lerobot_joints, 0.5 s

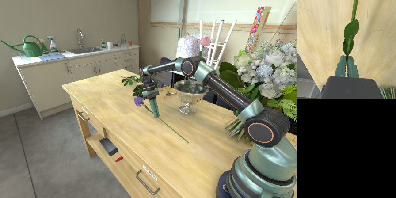R joints 8 63 50 93 -8, 460 -66 84, -44 6 -90, -2 -100 -6, 4. Camera 45 397 532, 62 -61 -49, -70 -72 0
{"j1.pos": 8.1, "j2.pos": 63.4, "j3.pos": 49.8, "j4.pos": 93.2, "j5.pos": -7.8, "grip.pos": 5}

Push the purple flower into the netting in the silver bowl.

{"j1.pos": 12.7, "j2.pos": 33.6, "j3.pos": 77.0, "j4.pos": 76.3, "j5.pos": -5.4, "grip.pos": 7}
